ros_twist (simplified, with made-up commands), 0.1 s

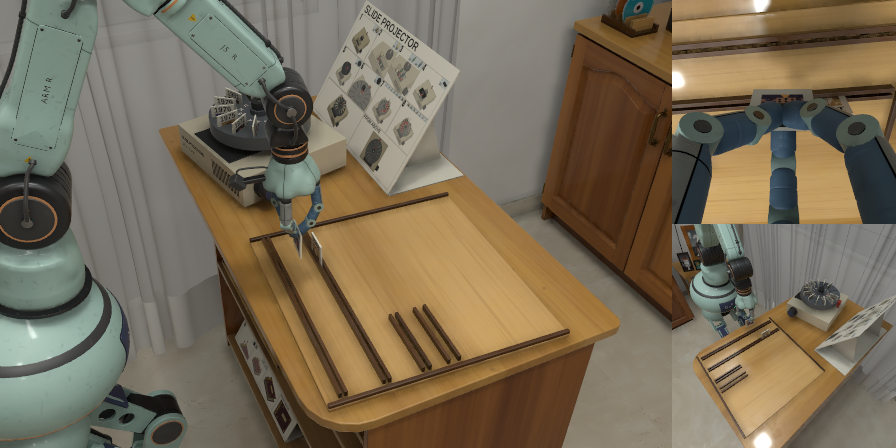R 364 -59 138, 3 0 -100, 62 79 2, 0, tips 0 -8 145, 6 2 146, -9 5 147. Base. Camera 9 -994 918, 33 72 -61, 91 -42 0

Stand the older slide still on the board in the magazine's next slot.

twist: {linear: {x: 0.045, y: 0.213, z: 0.053}, angular: {x: 0.02, y: -0.04, z: -0.12}}
gripper: {position: 0.000}
thumb: {thumb_x: 0.000, thumb_y: 0.000, thumb_z: 0.000}
index: {index_x: 0.000, index_y: 0.000, index_z: 0.000}
middle: {middle_x: 0.000, middle_y: 0.000, middle_z: 0.000}
cmd_vel: {linear: {x: 0.000, y: 0.000}, angular: {z: 0.00}}
